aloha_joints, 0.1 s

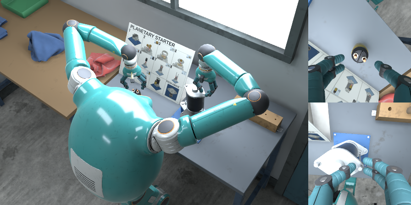R joints 107 66 -75 117 106 -88 156, 399 -150 238, 0 0 -100, 14 -99 0, 14, tips 0 -16 146, 12 15 147, -12 15 147. L joints 84 78 -73 140 -93 81 -148, 308 210 122, 1 0 -100, -65 76 0, 62, tips 0 40 146, 12 -39 147, -12 -39 147. Torso joints 468. Base. Camera -500 -706 1465, 45 44 -78, 63 -77 -8
[1.467, 1.357, -1.281, 2.450, -1.615, 1.411, -2.575, 0.49, 0.000, 0.040, 0.146, 0.012, -0.039, 0.147, -0.012, -0.039, 0.147, 1.859, 1.159, -1.317, 2.039, 1.854, -1.543, 2.720, 0.11, 0.000, -0.016, 0.146, 0.012, 0.015, 0.147, -0.012, 0.015, 0.147, 0.468, 0.000, 0.000, 0.000]

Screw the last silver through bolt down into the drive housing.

[1.467, 1.357, -1.281, 2.450, -1.616, 1.411, -2.575, 0.50, 0.000, 0.040, 0.146, 0.012, -0.039, 0.147, -0.012, -0.040, 0.147, 1.816, 1.145, -1.263, 2.039, 1.838, -1.574, 2.228, 0.11, 0.000, -0.017, 0.146, 0.012, 0.015, 0.147, -0.012, 0.015, 0.146, 0.468, 0.000, 0.000, 0.000]
